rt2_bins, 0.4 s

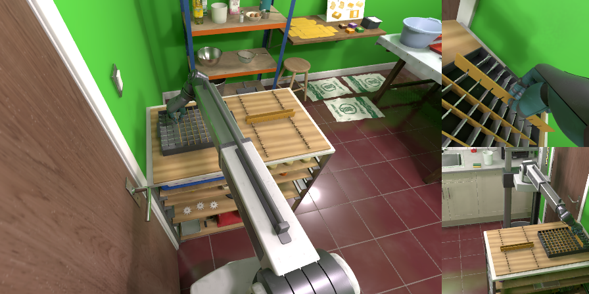R 801 235 974, 7 4 -100, -12 99 3, 0, tips 15 41 122, 24 54 121, 8 53 123, -8 28 64, -17 31 57. Base. Head -10 50. Camera 30 159 1673, 63 -11 -77, -17 -99 0

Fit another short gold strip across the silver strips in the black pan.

0 127 128 124 128 128 128 254 128 128 128 128 128 128 128 128 128 128 128 128 128 128 128 128 128 128 128 128
